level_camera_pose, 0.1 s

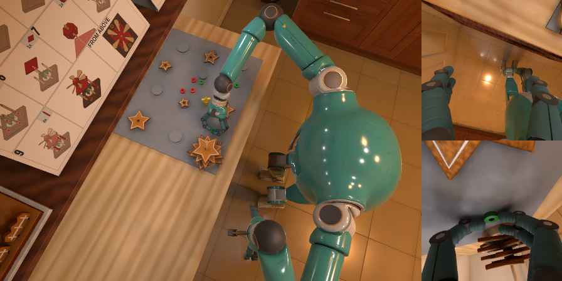R 23 1043 377, -17 81 -56, 85 -16 -49, 20, tips 0 -19 130, 12 18 131, -12 18 131. L 140 829 -37, -1 100 -1, 10 1 100, 126, tips 0 75 145, 12 -74 147, -12 -74 147. Base. Camera 1058, 2 95 31, 100 -2 0
R506761344483581444585484451020t500500500i500500500m500500500 L535707241499600499510501600126t500500500i500500500m500500500 B500500500

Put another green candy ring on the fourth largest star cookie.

Rt500494499i500499499m500499499
